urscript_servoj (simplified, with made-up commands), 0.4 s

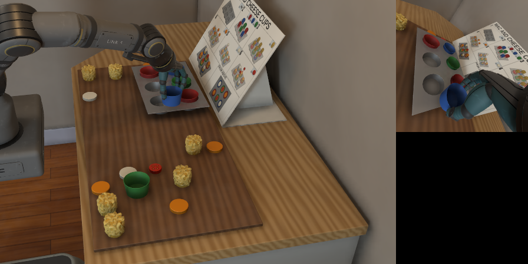R joints 61 45 73 104 -31 33 -26, 527 37 96, 0 -1 -100, 74 67 0, 51, tips 13 7 105, 18 72 105, 3 70 106. Torso joints 532. Base. Camera 286 -1123 788, 22 79 -57, 97 -25 3
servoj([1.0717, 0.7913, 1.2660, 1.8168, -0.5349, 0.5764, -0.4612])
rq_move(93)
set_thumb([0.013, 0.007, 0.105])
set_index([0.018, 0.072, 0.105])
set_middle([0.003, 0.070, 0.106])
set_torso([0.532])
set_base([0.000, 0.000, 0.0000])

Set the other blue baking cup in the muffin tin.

servoj([1.0193, 0.7915, 1.2821, 1.8984, -0.5478, 0.5262, -0.4630])
rq_move(139)
set_thumb([0.014, 0.012, 0.105])
set_index([0.018, 0.069, 0.105])
set_middle([0.003, 0.069, 0.105])
set_base([0.000, 0.000, 0.0002])
